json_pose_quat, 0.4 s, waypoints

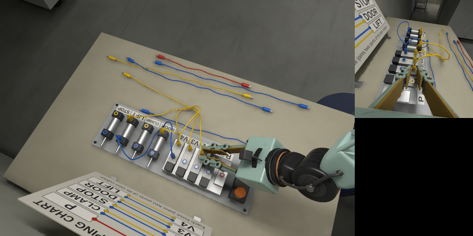R 685 638 79, 71 1 -71, 1 -100 0, 21. Camera 647 814 839, 22 -31 -92, -90 -42 -8
{"arm": {"position": [0.685, 0.638, 0.079], "rotation": [0.001, -0.923, -0.007, -0.384], "gripper": 0.021}}

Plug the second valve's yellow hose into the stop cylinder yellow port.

{"arm": {"position": [0.682, 0.638, 0.084], "rotation": [0.002, -0.924, -0.007, -0.382]}}
